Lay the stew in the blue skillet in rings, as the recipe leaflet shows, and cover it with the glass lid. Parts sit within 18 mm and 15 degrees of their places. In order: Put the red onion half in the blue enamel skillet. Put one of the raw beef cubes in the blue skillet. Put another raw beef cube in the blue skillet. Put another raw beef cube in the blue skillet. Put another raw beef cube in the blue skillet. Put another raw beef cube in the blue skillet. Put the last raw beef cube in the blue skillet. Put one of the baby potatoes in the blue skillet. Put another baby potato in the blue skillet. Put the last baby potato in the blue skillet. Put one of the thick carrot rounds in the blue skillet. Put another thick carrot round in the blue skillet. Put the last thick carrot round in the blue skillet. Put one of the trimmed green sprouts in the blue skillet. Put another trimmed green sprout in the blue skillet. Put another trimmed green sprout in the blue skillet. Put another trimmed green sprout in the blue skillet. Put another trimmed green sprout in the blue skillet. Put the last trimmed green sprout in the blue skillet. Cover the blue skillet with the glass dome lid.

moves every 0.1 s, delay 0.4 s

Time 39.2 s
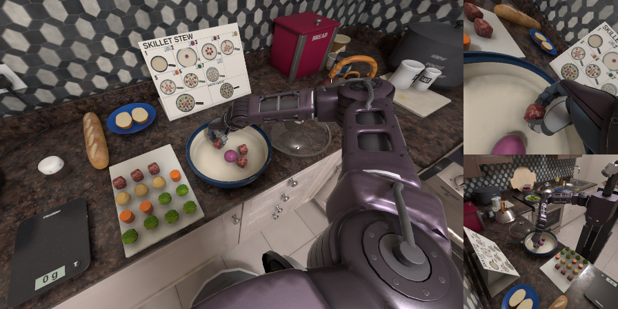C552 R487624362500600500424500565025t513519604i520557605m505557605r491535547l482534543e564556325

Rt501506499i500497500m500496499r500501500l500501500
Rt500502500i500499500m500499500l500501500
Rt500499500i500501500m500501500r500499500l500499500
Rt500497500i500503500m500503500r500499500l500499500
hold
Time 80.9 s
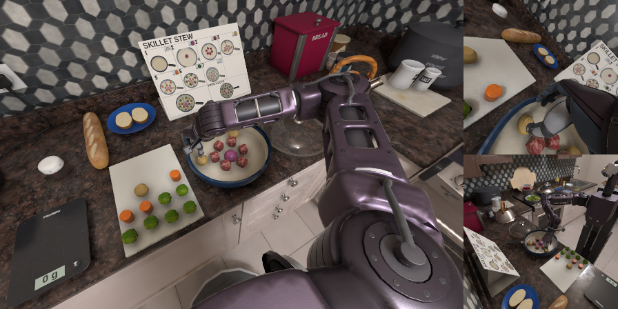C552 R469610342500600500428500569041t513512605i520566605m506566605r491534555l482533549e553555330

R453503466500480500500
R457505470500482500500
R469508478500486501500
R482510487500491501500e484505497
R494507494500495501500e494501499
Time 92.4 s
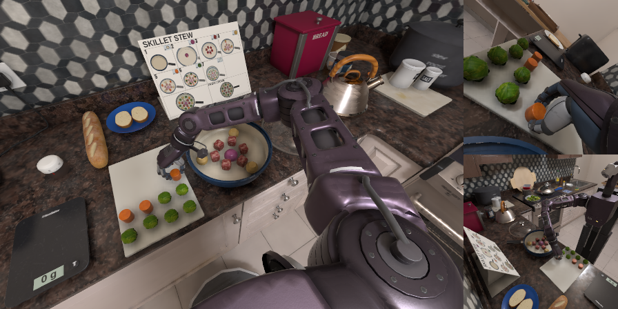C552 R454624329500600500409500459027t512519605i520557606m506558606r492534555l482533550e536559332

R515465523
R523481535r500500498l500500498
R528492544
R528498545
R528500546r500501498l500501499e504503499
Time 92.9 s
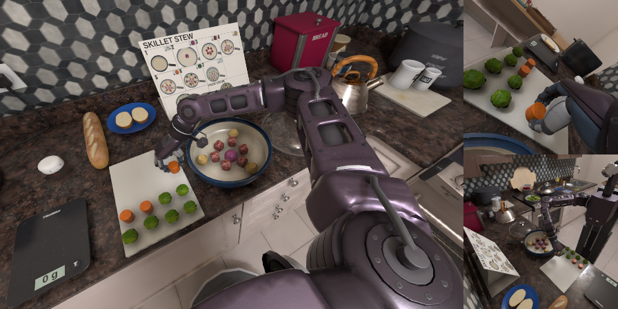C552 R456612331500600500409500459026t512520605i520558606m505558605r492534551l483533546e539552332

R528501545
R527502543
R525506539
R517510527r499501499l500501499
R508514512
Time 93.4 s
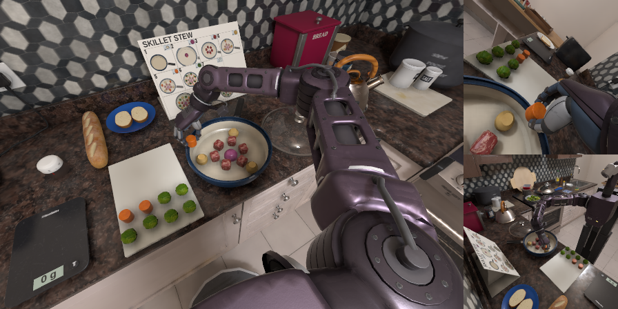C552 R469608352500600500409500458026t512520605i520558606m505558605r492534549l482534544e545553331

R502509503
R500503499
hold
hold
hold
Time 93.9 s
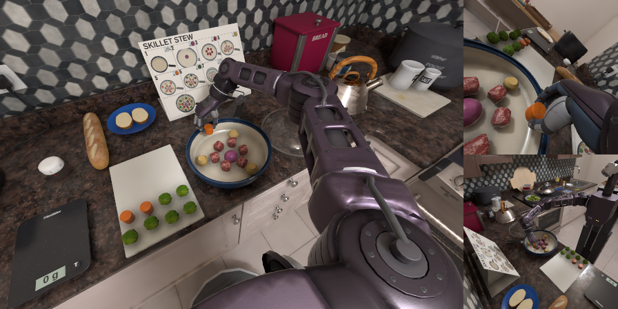C552 R479613369500600500409500458026t512520605i520558606m505558605r491535547l482535543e541558331

R499508499
R499518499
R499527499
R499529499
R499524498
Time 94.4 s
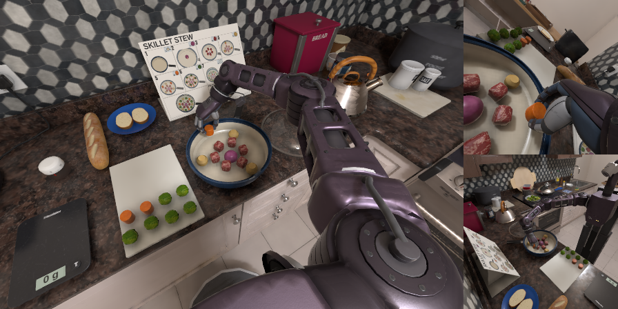C552 R479614369500600500409500459026t512520605i520558606m505558605r491535547l482535543e541559331

R500515498
R500506498t500511498r500501500
hold
R499499499
hold
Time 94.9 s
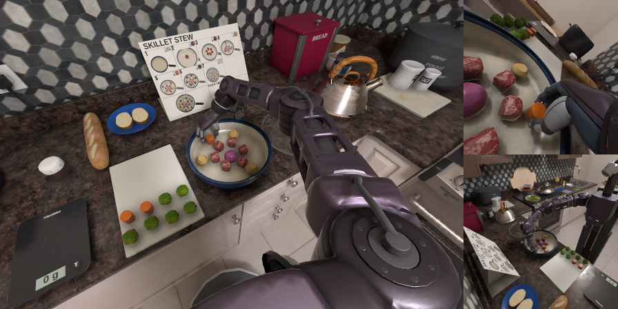C552 R479626369500600500409500459026t512520605i520558606m505558605r491535547l482535543e537565330

hold
Rt501506499i499497499m500498499
Rt501500500i500500501m500499500
Rt500498500i500502500m500502500
Rt500496500i500504500m500504500
Rt500496500m500504500
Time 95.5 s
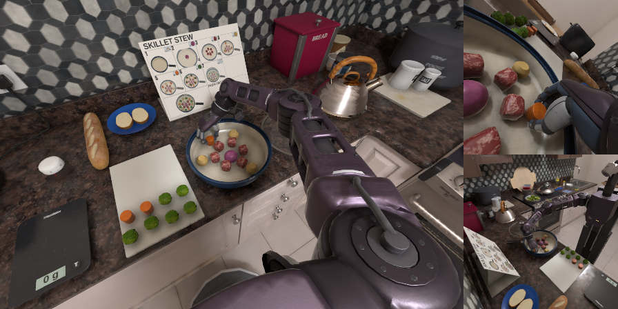C552 R479628369500600500409500459026t511519605i520557606m505558605r491536547l482535543e537567330

Ri500503500m500502500r500499501l500499501
Rt501500500r500499504l500500502
Rl500500502
R500493499r500499503l500500502
R500482499r500499504l501498503e505488503
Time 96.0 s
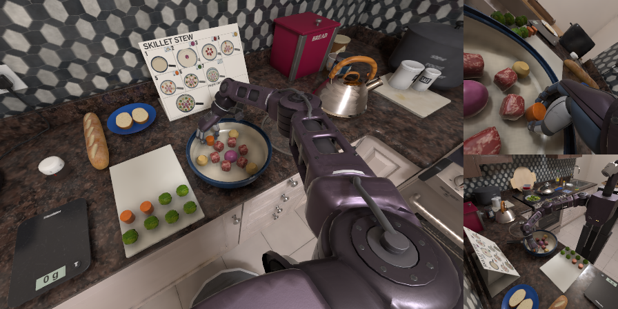C552 R479628369500600500409500459033t511516605i520561606m505562605r491536547l482535543e537566330

R498468495t500501500l501498503e510479504
R493455490500502500500r500500502l500499502
R485459479500504500500r500500502l500500501
R475477464500505500500l500500501
R468493453500506500500i500499500l500500501
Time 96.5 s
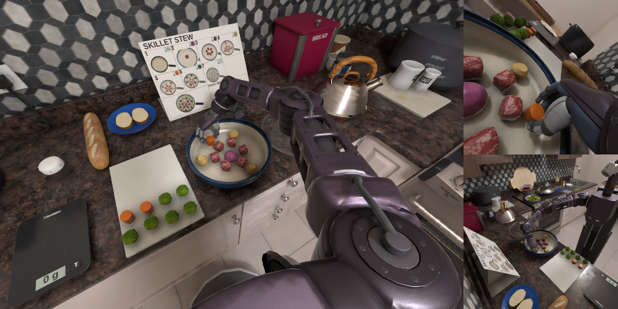C552 R479624369500600500409500458034t512515605i520563606m505562605r492534552l482534546e538564330

R465500450499506500500l500500501e502491500
R465501450499506501500e493490502
R465501450499506501500e488491502
R465501450500506501500e483489503
R465502449500507500500
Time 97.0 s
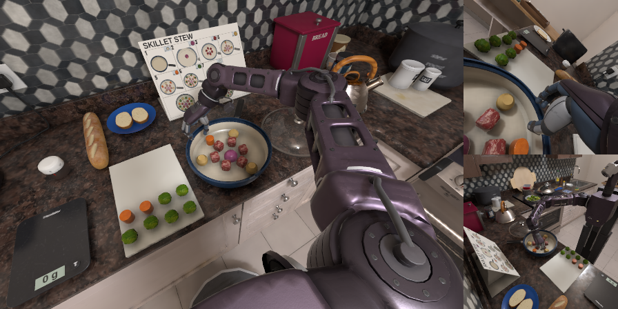C552 R470610356501600501406501465034t512516605i520563606m505562605r492534555l482533549e545555331

R465502449500507500500
R465501450499506500500
R465501450499506500500
R465501450500507500500e457491495
R466502451500507500500
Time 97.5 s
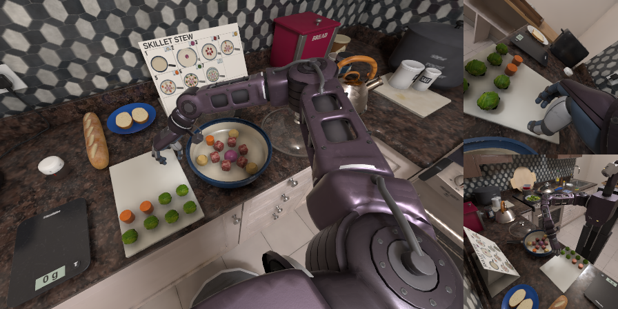C552 R452611331500600501403500475033t512516605i520562606m505562605r492534555l482533550e537549332

R467502453500507501500
R473505461500506501500
R483509475
R491509487499502500500
hold
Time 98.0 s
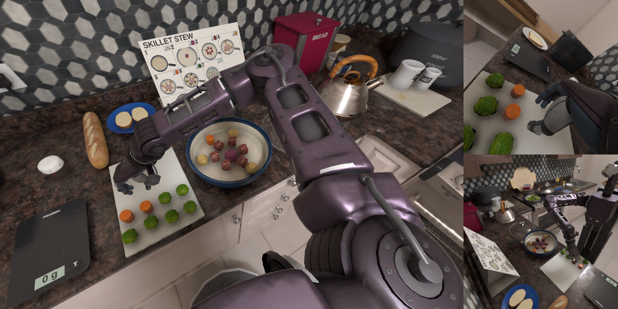C552 R435611307501600500401501486033t512516605i520562606m505562605r492534555l482533550e517544330

hold
hold
hold
hold
R500501499
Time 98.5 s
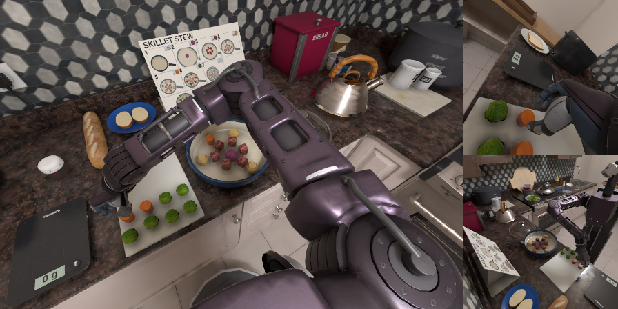C552 R427615295500600499400500492033t512516605i520562606m505562605r492534555l482533550e506549328

hold
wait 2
R500511499t500497500i500504500m500504500
R500521499
R500525499
R500521499
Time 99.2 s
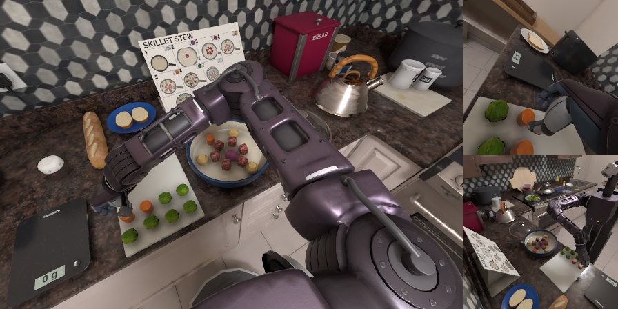C552 R427615295500600499400500492033t512516605i520562606m505562605r492534555l482533550e506549328

R500512499
R500504498
Re497497499
hold
hold
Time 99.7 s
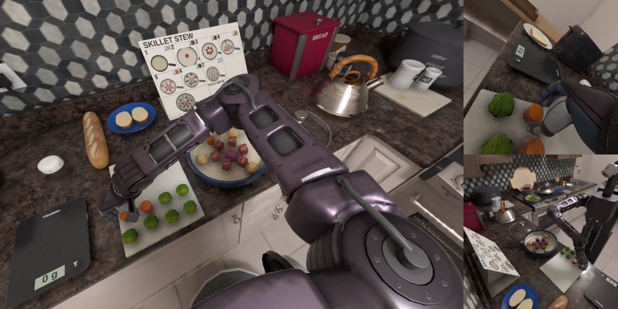C552 R427624295500600499400500492040t512514605i520566606m505566605r492534555l482533550e506556327

hold
Rt500507500i500494500m500495500
hold
Rt500507500i500493500m500495500
Rt500506500i500493500m500495500
Rt500501499i500497499m500495500
